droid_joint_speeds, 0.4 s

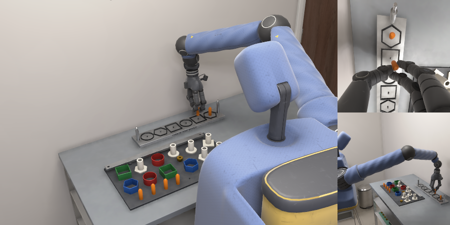R joints 113 16 -131 69 -72 36 -50, 935 -190 890, -10 -4 -99, -99 -13 11, 0, tips 0 -11 175, 15 16 179, -15 -1 173. Torso joints 562. Base. Camera -563 487 1822, 82 -29 -50, -36 -93 -6

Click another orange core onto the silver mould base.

[-0.05, -0.01, -0.01, -0.05, 0.02, -0.01, -0.03, 1.00, 0.000, -0.003, 0.003, 0.000, -0.003, -0.002, 0.000, 0.000, 0.000, 0.000, 0.000, 0.000, 0.000]
